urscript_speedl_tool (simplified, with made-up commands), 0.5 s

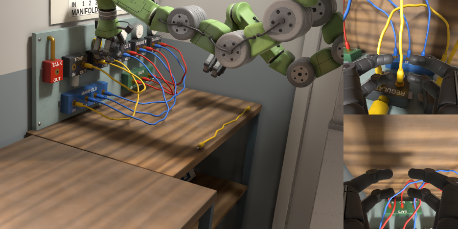R 193 450 1833, -27 95 14, -45 0 -89, 23, tips 19 -19 131, 18 19 131, -18 19 130, -18 -19 131. L -177 385 1659, 8 98 19, -41 20 -89, 22, tips 18 19 131, 18 -19 131, -18 -19 131, -18 19 131. Base. Camera 589, 3 32 95, 100 -9 0

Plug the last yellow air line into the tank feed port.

right: speedl(in_tool([0.001, 0.000, -0.001, 0.00, 0.00, 0.00]), a=5)
right: rq_move(209)
right: set_thumb([0.000, 0.000, 0.000])
right: set_index([0.000, 0.000, 0.000])
right: set_middle([0.000, 0.000, 0.000])
right: set_ring([0.000, 0.000, 0.000])
left: speedl(in_tool([0.184, 0.021, -0.033, 0.02, -0.40, -0.67]), a=5)
left: rq_move(209)
left: set_thumb([0.000, 0.000, 0.000])
left: set_index([0.000, 0.000, 0.000])
left: set_middle([0.000, 0.000, 0.000])
left: set_ring([0.000, 0.000, 0.000])
set_base([0.000, 0.000, 0.000])
